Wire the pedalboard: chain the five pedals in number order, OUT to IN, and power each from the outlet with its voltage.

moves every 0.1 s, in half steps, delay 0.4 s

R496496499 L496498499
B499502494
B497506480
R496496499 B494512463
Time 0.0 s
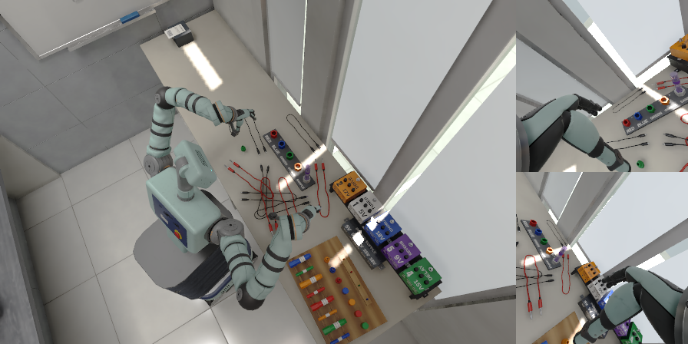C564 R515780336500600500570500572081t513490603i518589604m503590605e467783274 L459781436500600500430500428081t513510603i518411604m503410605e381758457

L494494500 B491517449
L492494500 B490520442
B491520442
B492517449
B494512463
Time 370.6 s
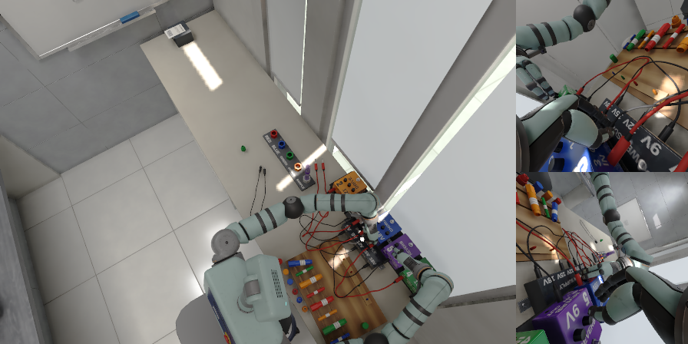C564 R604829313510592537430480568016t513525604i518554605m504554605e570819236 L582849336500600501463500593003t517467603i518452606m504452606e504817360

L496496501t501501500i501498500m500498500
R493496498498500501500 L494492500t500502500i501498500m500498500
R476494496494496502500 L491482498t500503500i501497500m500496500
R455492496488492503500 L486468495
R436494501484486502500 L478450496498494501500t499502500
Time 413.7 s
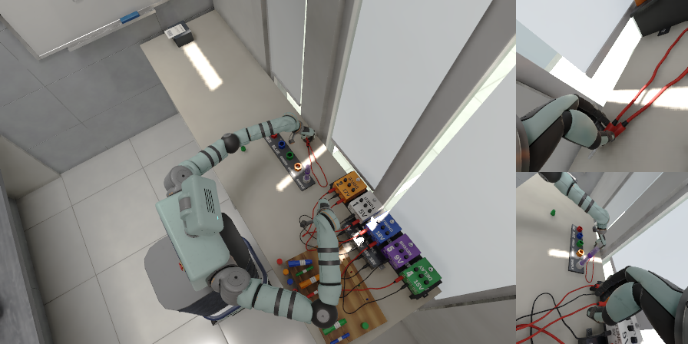C564 R532818355500600500516500599020t513523605i517555605m504556605e524791261 L528867466500600500401500484008t513471605i518449605m503452605e436820439

L482404501515494473500
L480392495517498470500
L478384494518500468500
L478380496520500468500
L481380499519502470500
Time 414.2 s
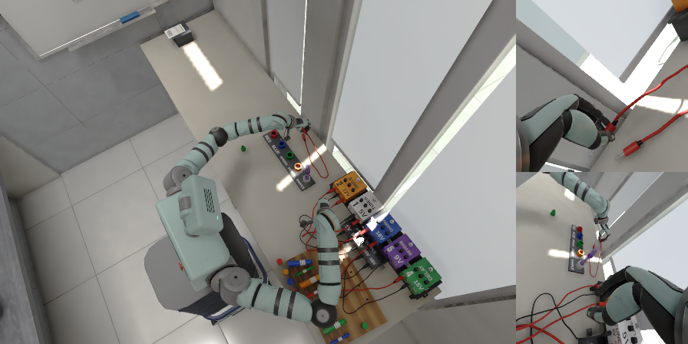C564 R532818355500600500516500599020t513523605i517555605m504556605e524791261 L523849472519598512409522466008t513471605i518449605m503452605e421820448

L483380505520506474500
L482380511520508476500
L480382518521512478500
L477384523519516480500
L476388527518518481500
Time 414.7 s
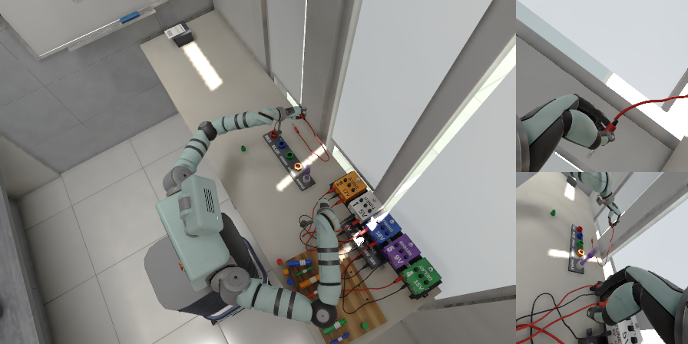C564 R532818355500600500516500599020t513523605i517555605m504556605e524791261 L519817472545585528420552472008t513471605i518450605m503451605e410816453

L475396530516518481500e480446510
L477406531512516482500
L478414533510516485500
L478424535509516487500
L480434534508512490500
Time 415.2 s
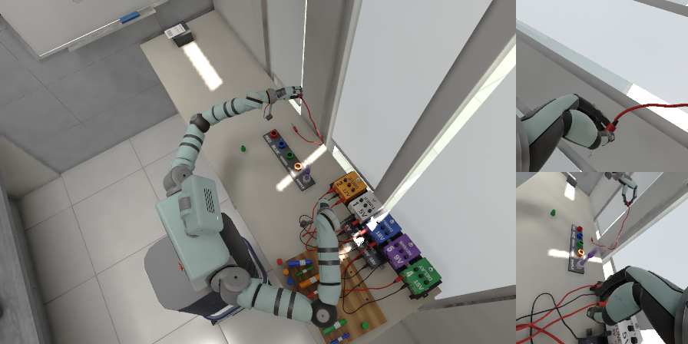C564 R532818355500600500516500599020t513523605i517555605m504556605e524791261 L514785477565567535430571493008t512471605i518450605m503451605e403804457

L489460520504508493500t502482493i499513495
L497486503
hold
hold
hold
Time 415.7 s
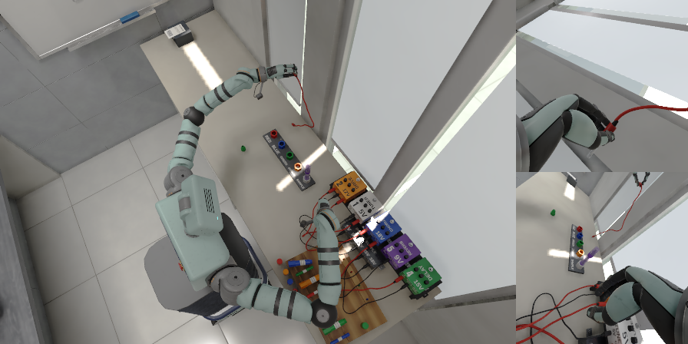C564 R532818355500600500516500599020t513523605i517555605m504556605e524791261 L509763487578555531440580509008t512471605i518450605m503451605e400793458

hold
Li500504499
hold
Lt501503502i501498502m500501502
Lt501503503i501500502
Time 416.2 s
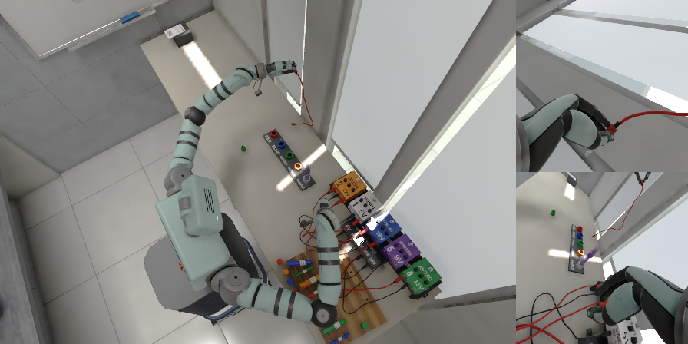C564 R532818355500600500516500599020t513523605i517555605m504556605e524791261 L509762488579554530441580511000t513464603i517456603m503454604e401793458

Lt500501502i500501501m500502501
L497508497497496505500t500509501i500494500m500491500
L497530497493490512500t500512500i500490500m500487500
L496556495489482522500
L498580494483478530500
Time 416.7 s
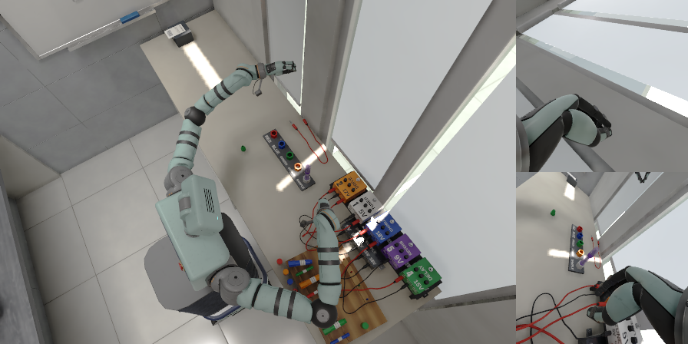C564 R532818355500600500516500599020t513523605i517555605m504556605e524791261 L509762488579554530441580511000t513464604i518454605m503457605e401793458

L498596494480476534500
L501604496478474535500
L501606496478474533500
L501610498477478531500
L502610499477480529500
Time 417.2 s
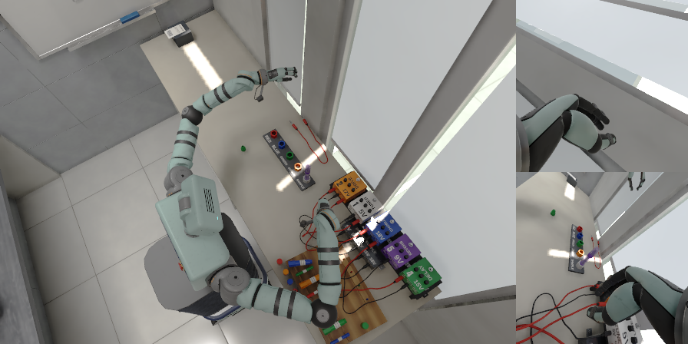C564 R532818355500600500516500599020t513523605i517555605m504556605e524791261 L508774487566567533429571497018t513476604i518445605m503445605e398792458

L502612499476482527500
L502612501478484527500
L505612505480486524500
L510612508479486522500
L511614511481488520500
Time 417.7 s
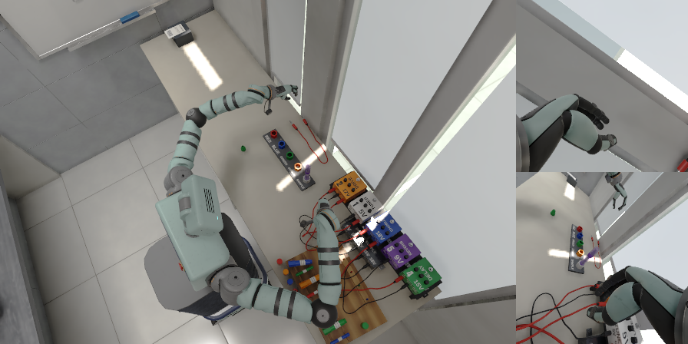C564 R532818355500600500516500599020t513523605i517555605m504556605e524791261 L508806487535590528416543467020t513477604i518444606m503444605e403797458

L512612513482490517500
L512604513483492515500
L511590511487494512500
L508566508492494508500
L505538503497496505500
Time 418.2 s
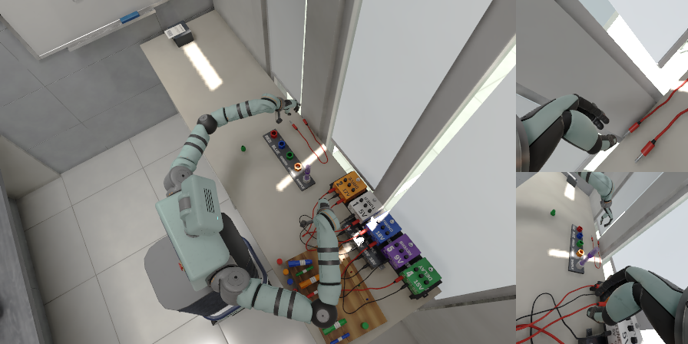C564 R532818355500600500516500599020t513523605i517555605m504556605e524791261 L510839489511599511415515450020t513477604i518444606m503444605e413806454

L500512500
L498498499500500500500
hold
hold
L502512493500502500500
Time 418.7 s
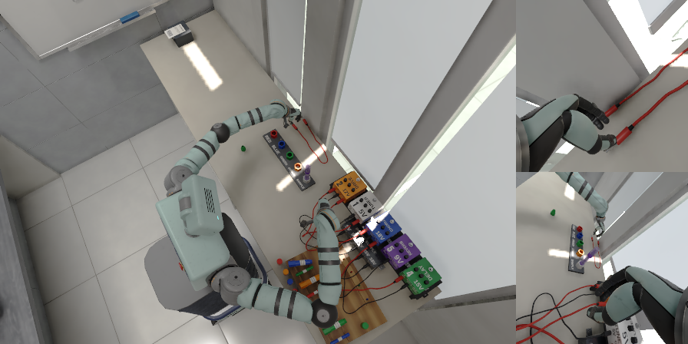C564 R532818355500600500516500599020t513523605i517555605m504556605e524791261 L513861492500600500417500444020t513477604i518444606m503444605e426813448

L505528488500504500500
L501536489
L497536497
L497526497
L497514497t500497500i500504500m500502500
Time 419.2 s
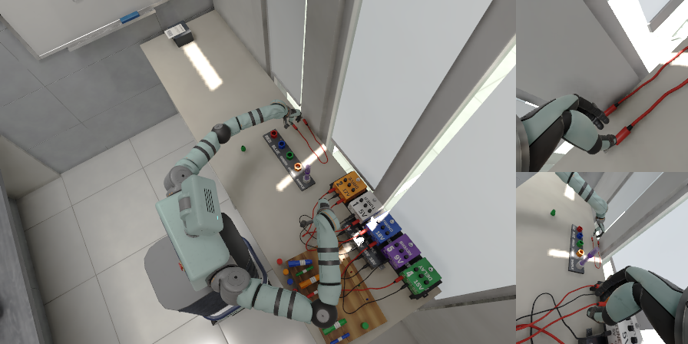C564 R532818355500600500516500599020t513523605i517555605m504556605e524791261 L513863491500600500417500444020t513477604i518444606m503444605e427814447

L497504497t500495500i500506500m500505500
L497500497502500499500
Lt500496500i500507499m500505500
Lt500501500i500507499m500505500
Lt500496499i500504499m500501500
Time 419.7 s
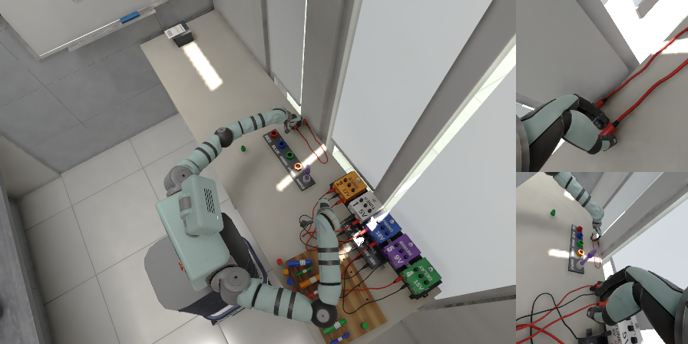C564 R532818355500600500516500599020t513523605i517555605m504556605e524791261 L514871490500600500416500445019t513476604i518445606m503444605e429817445

Lt501489496i499506497m500502498
Lt502482494i499509496m500503498
Lt502482494i499510496m500504498
Li499511496
Lm501505498
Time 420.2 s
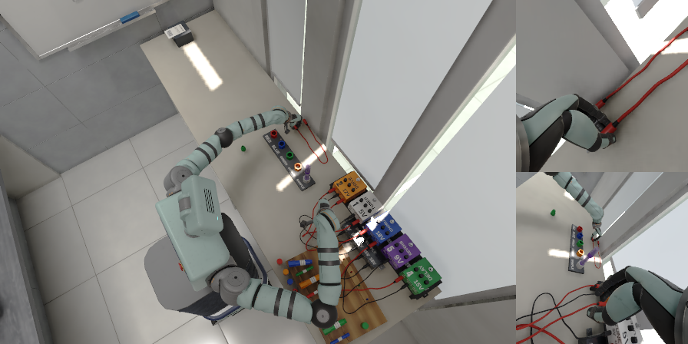C564 R532818355500600500516500599020t513523605i517555605m504556605e524791261 L514871490500600501416501445011t513474605i518451606m503450606e429818445

hold
hold
L497484497
L499464490
L505444472502500501500e491474513
L508434454505498503500
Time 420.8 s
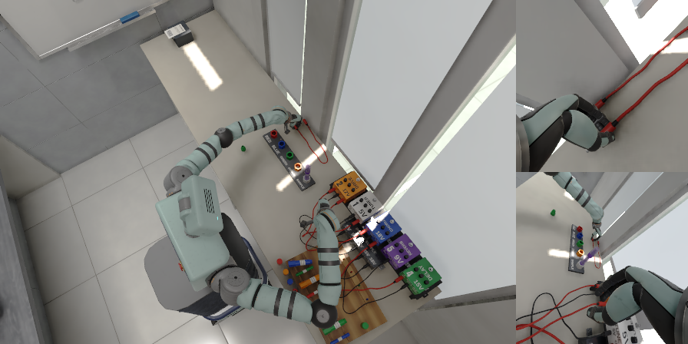C564 R532818355500600500516500599020t513523605i517555605m504556605e524791261 L514871490500600500416500445009t513472604i517451605m504450605e429818445

L507436450508496500500
L508448454508496498500
L505470472504498499500
hold
hold
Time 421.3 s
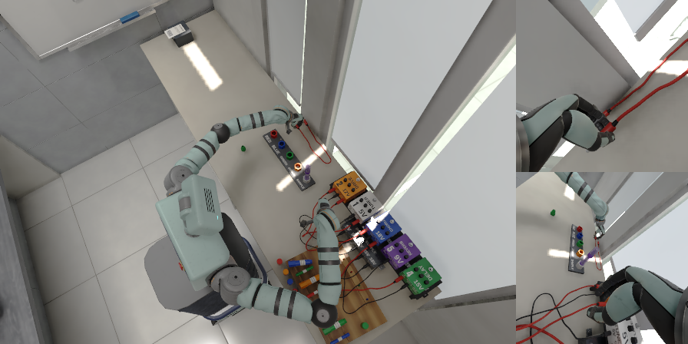C564 R532818355500600500516500599020t513523605i517555605m504556605e524790261 L516860484499600503417501444009t513472604i517450605m504450605e426813448

L497498497
L497496497
hold
L498492499
L497466497506500498500
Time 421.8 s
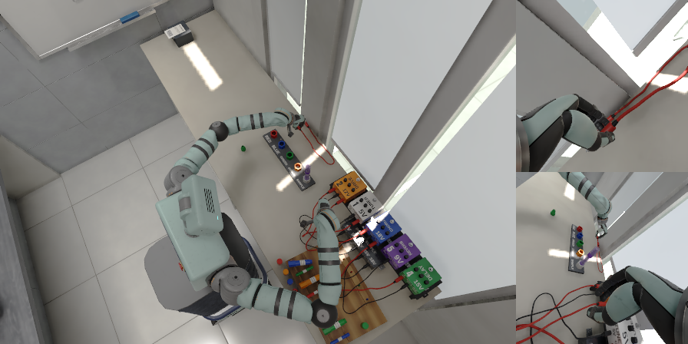C564 R532818355500600500516500599020t513523605i517555605m504556605e524791261 L517855479500600506418503443009t513472604i517450605m504450605e424811449

L497434497512502497500
L497416497516506498500
L496408495518506497500
L496400499519508495500
L495394505521512492500
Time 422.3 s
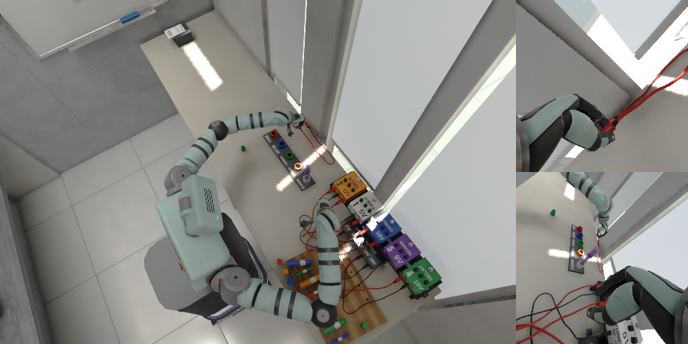C564 R532818355500600500516500599020t513523605i517555605m504556605e524791261 L517850479501600509418506444009t513472604i517450605m504450605e423810450

L492388515524514489500
L489384520526516489500
L487382522526518489500
L486384525525518487500e479460508
L487388527525518487500e481462505
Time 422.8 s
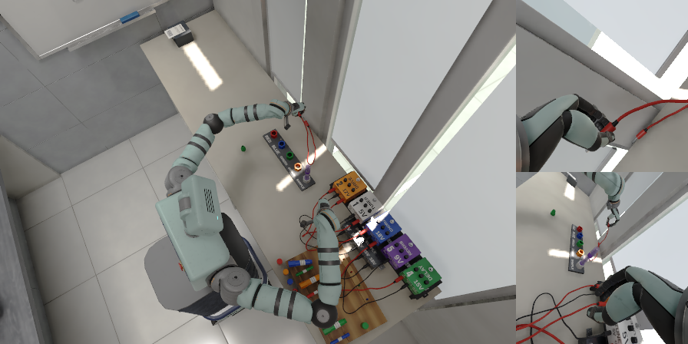C564 R532818355500600500516500599020t513523605i517555605m504556605e524791261 L516824480507596527414520453009t513472604i517450605m504450605e420801453

L485394529524520489500
L484396531522522490500
L482400534522522488500
L484398531519522486500
L485396529515522486500
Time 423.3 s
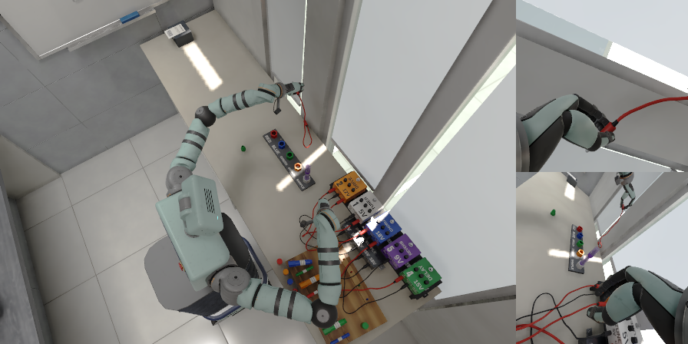C564 R532818355500600500516500599020t513523605i517555605m504556605e524791261 L514793488524585547411539476009t513472604i517450605m504450605e414790455

L488394524510522485500
L489392520507522481500
L492392515505522482500
L492392508505522482500
L489392482503524482500
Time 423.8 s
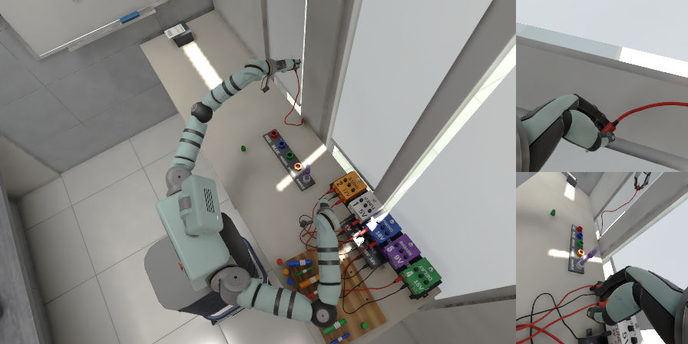C564 R532818355500600500516500599020t513523605i517555605m504556605e524791261 L511765497544573553414551502009t513472604i517450605m504450605e412782455

L486392456502524485500
L479400431501522487500
L474414412501520489500
L469434401503516495500e474498511
L465452394505512503500e464500514
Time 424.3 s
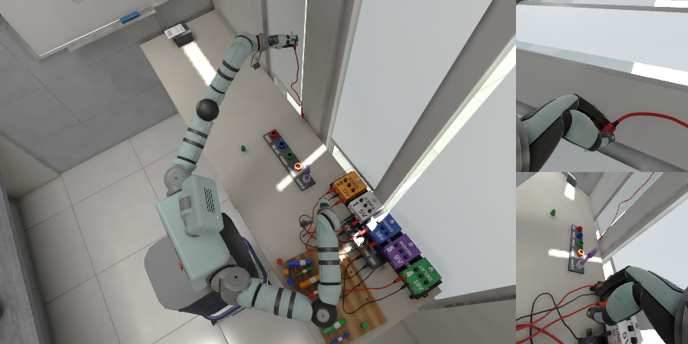C564 R532818355500600500516500599020t513523605i517555605m504556605e524791261 L509735498566562542426564522009t513472604i517451605m504450605e421769448

L462468392504510507500
L463480396505510509500
L471494410505508509500
L480508429501508510500
L484518442499508511500
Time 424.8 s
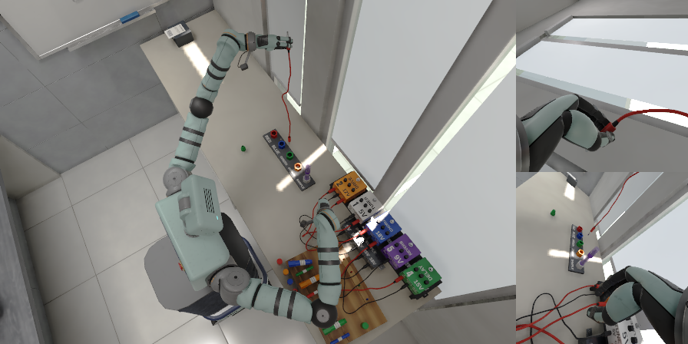C564 R532818355500600500516500599020t513523605i517555605m504556605e524790261 L502716472574558533433566535009t513472604i517451605m504450605e416763447

L485526446501508510500
L485534446501506510500
L486542442499504511500
L486554442499504513500
L485564440497504513500
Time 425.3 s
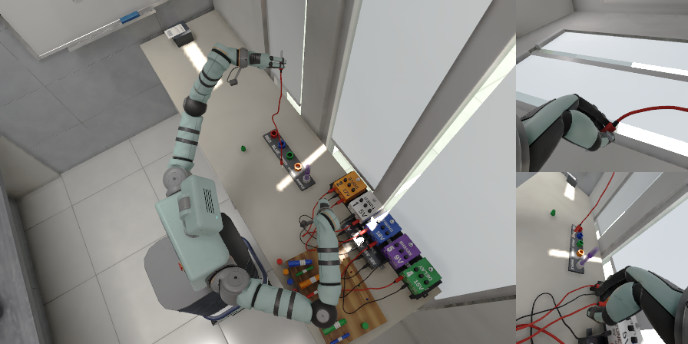C564 R532818355500600500516500599020t513523605i517555605m504556605e524790261 L496717451572563530431559541009t513472604i517451605m504450605e410763449

L483572438496500516500
L481576439495500520500
L479578439493500521500
L478580442492498523500
L478578450490498524500
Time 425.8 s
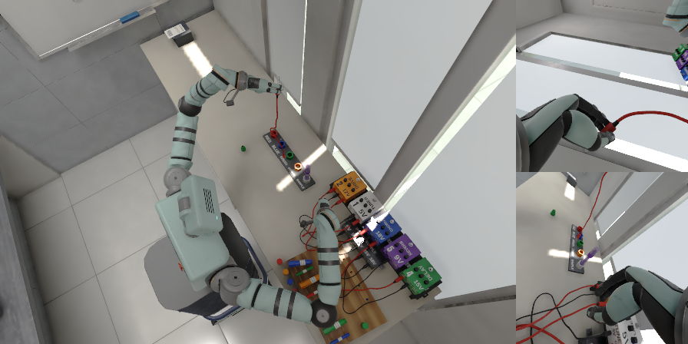C564 R532818355500600500516500599020t513523605i517555605m504556605e524790261 L492733435565571527426552543009t513472604i517451605m504450605e403767453

L481576460490498524500t502483494i500510497m499505498
L483572467490498524500
L484564471490498524500
L489540482492500515500
L494512493
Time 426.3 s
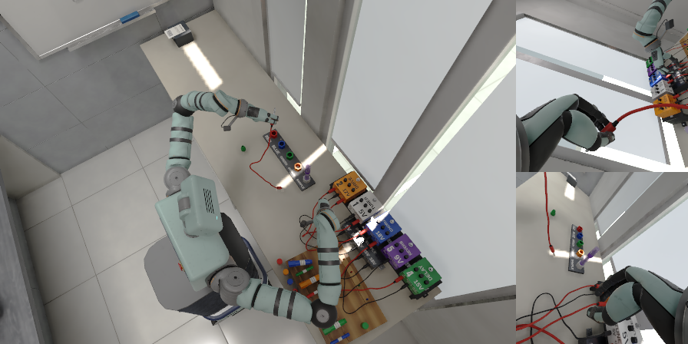C564 R532818355500600500516500599020t513523605i517555605m504556605e524790261 L487756420549584523416539538009t513472604i517450605m504450605e397769454

hold
hold
hold
hold
R493500504500496500500 L493526489498498507500
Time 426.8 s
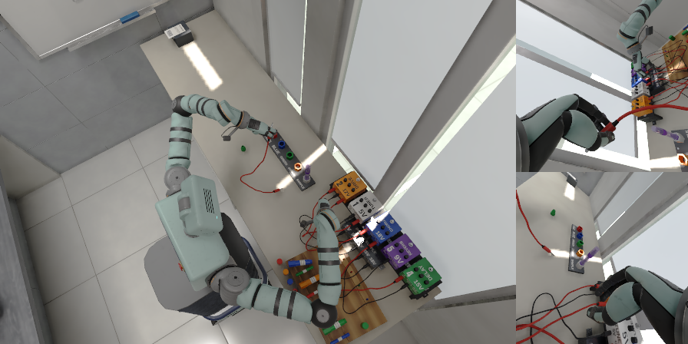C564 R532818355500600500516500599020t513523605i517555605m504556605e524790261 L484768415538591518411530535009t513471604i518450606m503450605e395770454

R486502510500494500500 L489556482495496512500
R481506514500490500500 L486576481493498512500
R478508517500488500500 L486592479491500513500
R475512521500486500500 L484604480492502515500
R473514522500484500500 L485612483492502517500
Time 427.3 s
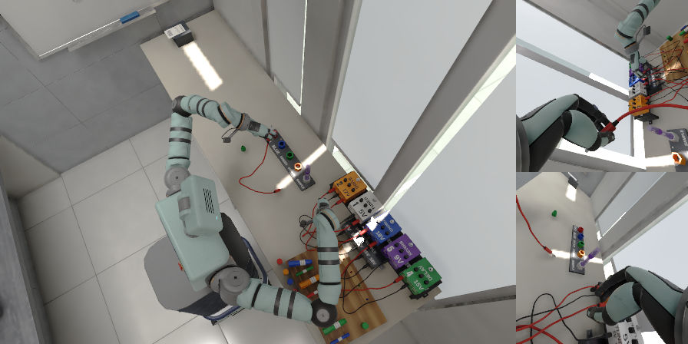C564 R531818356500600500514500599020t513523605i517555605m504556605e524791261 L483772414535592517410528534009t513471604i518450606m503450605e395770455

R471516524500484500500 L488616487492504517500
R472518526502482499500 L491614490492504515500
R467522530502478499500 L493612496494504514500
R460528534500472500500 L492612502495506514500e498546507
R453534542501468502500 L490610509495506512500
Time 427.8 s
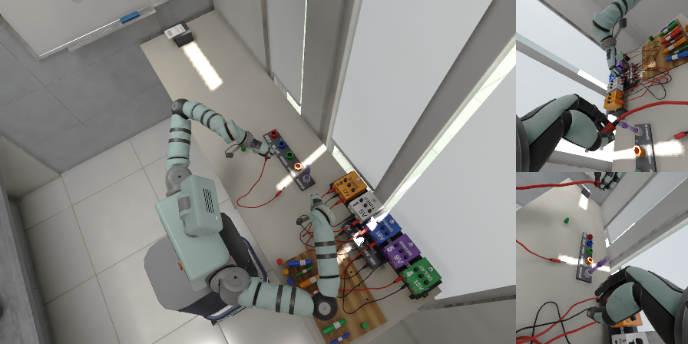C564 R525822361500600499501501600020t513523605i517555605m504556605e526794266 L479801409522597510407518533009t513471604i518450606m503450605e392778457

R449540547501464502500 L488608516497506511500
R449546547500464500500 L484604519499508511500
R449548549500464500500 L485598521496508509500
R453548548502468499500 L484592523496510509500
R460548544502474499500 L483586528498512507500
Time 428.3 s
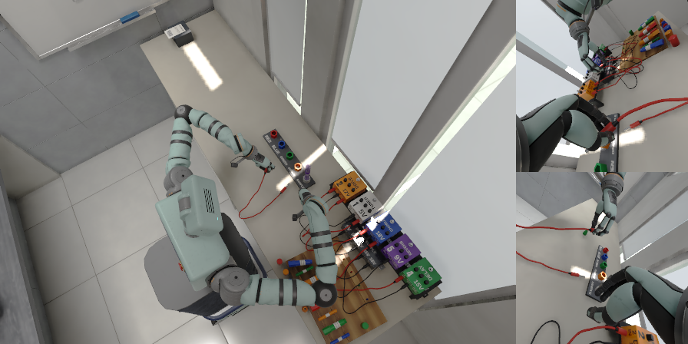C564 R515830372500600500476500597020t513523605i517555605m504556605e527801277 L477833410510599503407508537009t513471604i518450606m503450605e391791458

R469548540500480500500 L483576528500510506500
R477548535500484500500 L484564525499510504500
R479546531502488499500 L486548518501508502500
R480544526502492499500 L491532511502504499500t501484494i500511496
R489526513 L497514503502502499500
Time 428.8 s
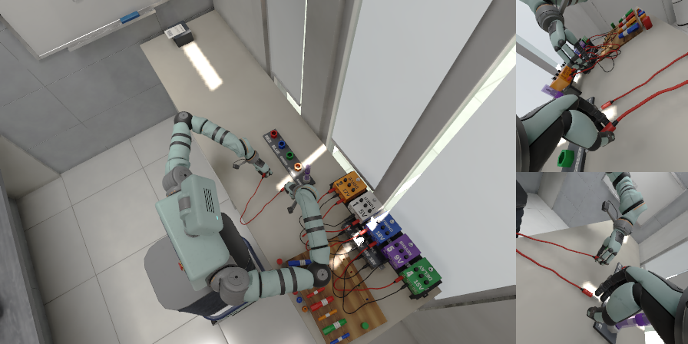C564 R502844385500600500448500586020t513523605i517555605m504556605e524812294 L472860417501600500411501545009t513471604i518450606m503450605e386803458

R496506501
hold
L499496496
R499496498
hold
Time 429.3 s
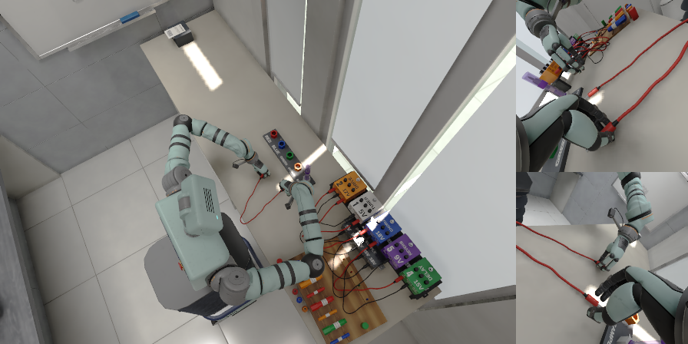C564 R498855392500600500441500581020t513523605i517555605m504556605e520819303 L470870421500600500413500550009t513471604i519450606m503449605e384807457

R501496498
L501496496
hold
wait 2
R494500514500494500500 L499502498
R490506532500488500500 L499506498
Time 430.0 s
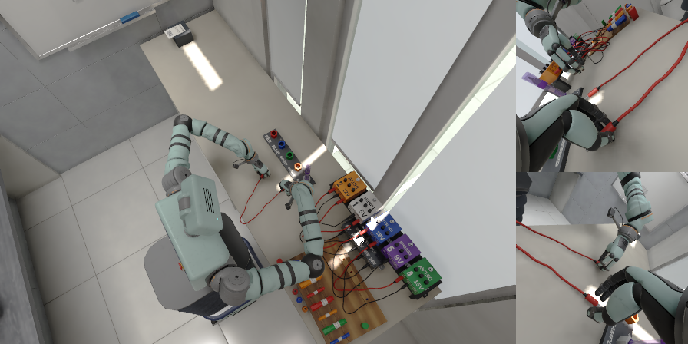C564 R498855392500600500441500581020t513523605i517555605m504556605e520819303 L470870421500600500413500550009t512471604i519450606m503449605e384808457

R490518538500488500500 L498504499
R489530536499488498500 L498500499t501488496i499508497m501504498
R490542525501492498500 Lt500496499i500503499m500501499
R495548514502496499500 Lt500501500i500499500m500499500
R497542505 Lt500501500i500499500
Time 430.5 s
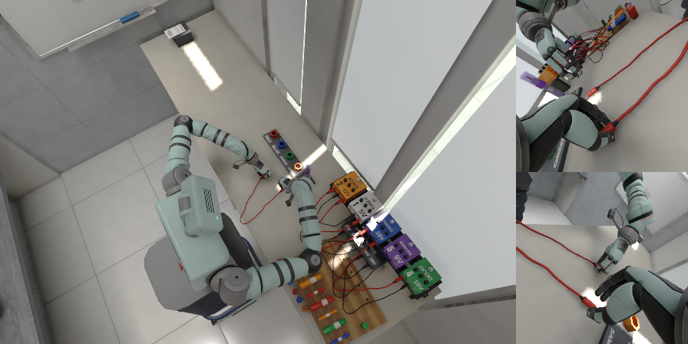C564 R497857397500600500437500578020t513523605i517555605m504556605e519819307 L470871420500600500413500550009t512471604i519450606m503449605e385808457

R498532499 Lt500501500i500498500m500498500
R499524496 L499498498t500502500i500497500m500497500
R499514498t500504500i500497500m500497500 L499500498t501500500i499505499m501503500
R499504498t500506500i500495500m500495500 Li499506499m501505500
Ri500495500m500495500 Li499506500
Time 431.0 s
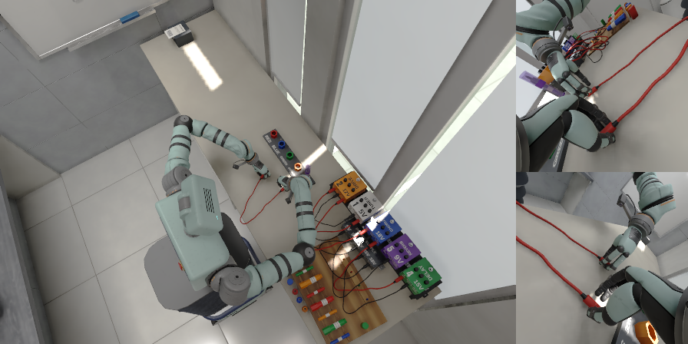C564 R496869403500600500433500574020t513523605i517555605m504556605e513825314 L470871421500600500413500550012t512473604i519449606m503448605e385808457

Rt500507500i500494500m500494500 L499500498i499500500m500505500
Rt500507500i500494500m500494500 Lt500496499i500502499m500501499
Rt500503499i500498499m500498499 Lt501489497i500506498m500502499
Rt501510497i500495498m500498499 Lt502483495i499511496m500503498
Rt501517493i500492496m500497497 Lt502481494i499512496m500505498
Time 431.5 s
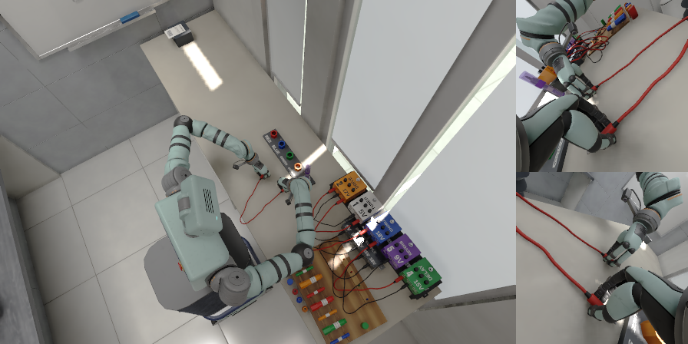C564 R496871402500600500433500574013t513526605i517551606m504551606e512827314 L470871420500600500413500550011t513475605i518451606m504451605e385809457

Rt502522491i499489495m500495497 Li499512495m500506497
Rt502520492
Ri499488496m500494498
hold
Rt502519493
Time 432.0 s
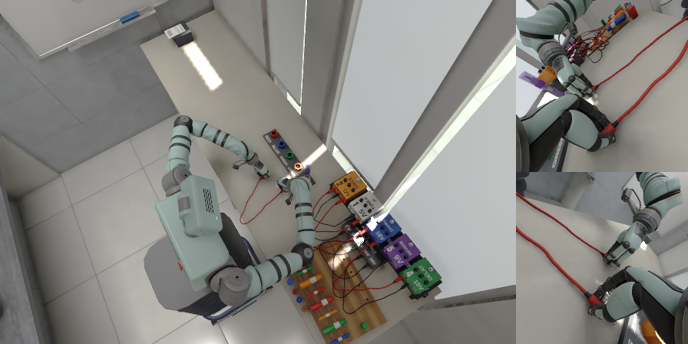C564 R496871402500600500433500574009t513527605i518549605m503549605e512827314 L470871420500600500413500550009t513473604i518452605m503451605e385809457

R498494499 L499494498
R498472499 L499470498
R499440498 L500440500
R503408495 L504410501500504500500
R505386495500502500500 L509392504500508500500
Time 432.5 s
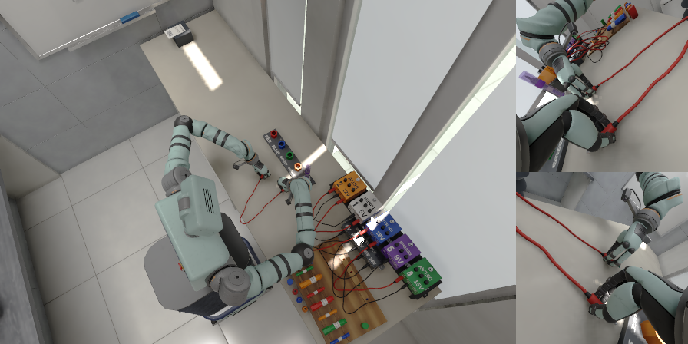C564 R496871403500600500433500574008t513528604i518549605m503549605e512827314 L470871420500600500413500550009t513473604i518452605m503452605e385809457

R509378495500506500500 L518386512500514500500
R515376494500510500500 L528386519500522500500
R522378488500512500500 L535388523498530501500
R528380482500512500500 L540388524498532501500
R540390470501512502500 L548390510500530500500
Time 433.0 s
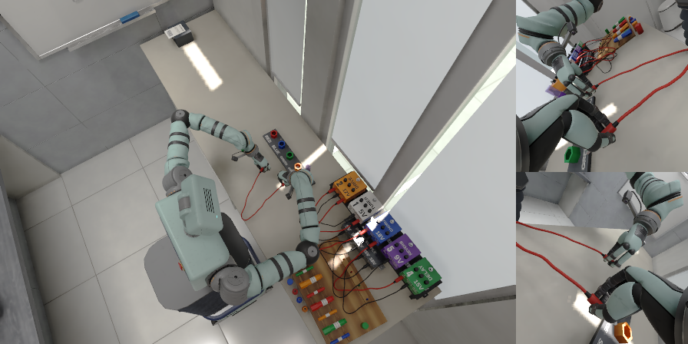C564 R497850402500600500434500575008t513528604i518549606m503549605e516817314 L472851422500600501415500553009t513473604i518452605m503452605e384799458

R550398457501510502500 L558396490500526500500
R563410441500508500500 L568408469500520500500
R570424429500506500500 L573422449500518500500
R576438421500504500500 L577434433502516499500
R577448419500504500500 L579444426502512499500
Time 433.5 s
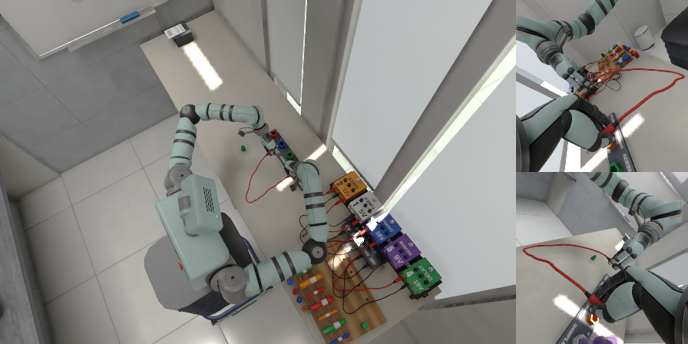C564 R505819398500600500443500582008t513528604i518549606m503549605e521798311 L483821427500600500433500574009t513473604i518452605m503452605e397791458

R573460418498504501500 L577454425500510500500
R568470423 L571462427499508498500
R554480440499502498500 L554474441501504498500
R536488459t501518494i499487495m501493497 L536484459501502498500
R517492479 L516492481
